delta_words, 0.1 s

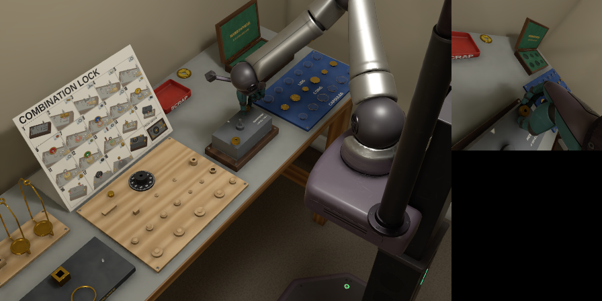R 66 1186 1349, 1 100 0, 22 0 98, 27, tips 15 26 124, 24 67 125, 6 68 126, -10 40 66, -21 39 59. Base. Camera 1272, 0 71 70, 100 0 0

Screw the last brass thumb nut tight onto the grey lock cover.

R right 1 near 1 ccw 33 close 1t500500500i500500500m500499500r500500500l500500499 B500500500
